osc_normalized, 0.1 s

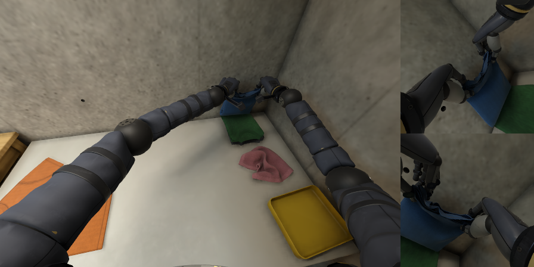R 790 -283 208, 58 8 -81, 80 12 59, 2, tips 16 33 125, 22 51 126, 6 50 126, -13 47 121, -28 88 110. L 766 -158 209, 54 -23 -81, -66 49 -58, 3, tips 17 -35 125, 21 -54 127, 9 -52 126, -13 -47 121, -28 -49 109. Base. Head 0 49. Camera 129 0 645, 66 0 -75, 0 -100 0

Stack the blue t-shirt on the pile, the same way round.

[-0.051, -0.011, -0.030, 0.001, -0.014, 0.000, 1.00, 0.000, 0.000, 0.000, 0.000, 0.000, 0.000, 0.000, 0.000, 0.000, 0.000, 0.000, 0.000, 0.000, 0.000, 0.000, -0.051, -0.011, -0.031, -0.008, -0.005, -0.001, 1.00, 0.000, 0.000, 0.000, 0.000, 0.000, 0.000, 0.000, 0.000, 0.000, 0.000, 0.000, 0.000, 0.000, 0.000, 0.000, 0.000, 0.000, 0.000, 0.000, 0.000]
